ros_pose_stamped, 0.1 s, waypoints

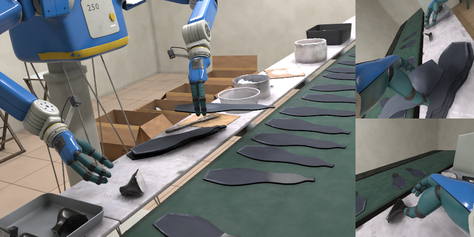R 520 -512 71, 65 41 -64, 54 -84 0, 46, tips 15 16 125, 21 78 125, 5 78 125. L 566 -140 108, 0 -1 -100, -51 86 -1, 85, tips 15 3 125, 21 -96 126, 4 -98 126. Base. Camera 1197 -1182 479, -54 78 -31, 84 53 -13
right_pose: {position: {x: 0.5199, y: -0.5121, z: 0.0712}, orientation: {x: -0.870, y: -0.254, z: -0.406, w: 0.117}}
right_gripper: {position: 0.0463}
right_thumb: {thumb_x: 0.0147, thumb_y: 0.0163, thumb_z: 0.1245}
right_index: {index_x: 0.0214, index_y: 0.0775, index_z: 0.1254}
right_middle: {middle_x: 0.0045, middle_y: 0.0776, middle_z: 0.1254}
left_pose: {position: {x: 0.5663, y: -0.1396, z: 0.1081}, orientation: {x: -0.264, y: 0.965, z: -0.004, w: 0.000}}
left_gripper: {position: 0.0852}
left_thumb: {thumb_x: 0.0152, thumb_y: 0.0031, thumb_z: 0.1247}
left_index: {index_x: 0.0210, index_y: -0.0960, index_z: 0.1260}
left_middle: {middle_x: 0.0039, middle_y: -0.0981, middle_z: 0.1255}
base: {forward: 0.0000, left: 0.0000, turn_left: 0.000}

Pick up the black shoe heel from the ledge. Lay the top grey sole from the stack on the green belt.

right_pose: {position: {x: 0.5372, y: -0.5014, z: 0.0475}, orientation: {x: -0.869, y: -0.260, z: -0.403, w: 0.119}}
right_gripper: {position: 0.0453}
right_thumb: {thumb_x: 0.0148, thumb_y: 0.0158, thumb_z: 0.1243}
right_index: {index_x: 0.0213, index_y: 0.0776, index_z: 0.1253}
right_middle: {middle_x: 0.0045, middle_y: 0.0777, middle_z: 0.1255}
left_pose: {position: {x: 0.5664, y: -0.1399, z: 0.1080}, orientation: {x: -0.266, y: 0.964, z: -0.004, w: 0.001}}
left_gripper: {position: 0.0706}
left_thumb: {thumb_x: 0.0167, thumb_y: -0.0321, thumb_z: 0.1238}
left_index: {index_x: 0.0202, index_y: -0.0739, index_z: 0.1271}
left_middle: {middle_x: 0.0054, middle_y: -0.0851, middle_z: 0.1254}
